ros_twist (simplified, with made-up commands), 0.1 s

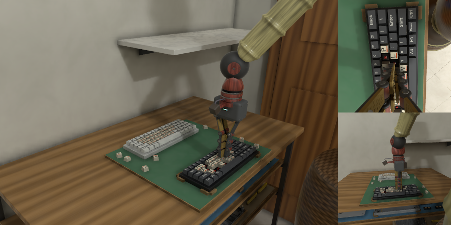R 360 265 57, 0 0 -100, -98 -18 0, 0. Camera -173 912 512, 73 -57 -37, -61 -79 2

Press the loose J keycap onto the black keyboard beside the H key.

twist: {linear: {x: 0.000, y: 0.000, z: 0.000}, angular: {x: 0.00, y: 0.00, z: 0.00}}
gripper: {position: 0.000}
